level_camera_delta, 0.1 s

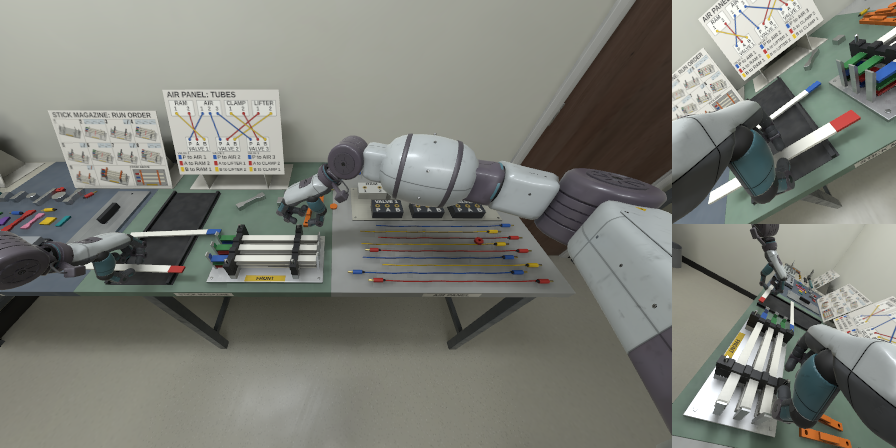R -98 493 448, -5 100 -3, -99 -4 16, 15, tips 24 33 133, 26 83 135, 9 54 93. L -570 559 335, -1 100 0, -3 0 -100, 5, tips 24 -39 133, 27 -74 135, 9 -55 79. Base. Head 0 48. Camera 1435, 0 74 67, 100 0 0

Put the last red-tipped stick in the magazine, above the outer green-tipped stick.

R543484542500520499501t500500500i500500500m500500500 L517459502500516501495t501493498i501506497m500501501 B500500500 E500500
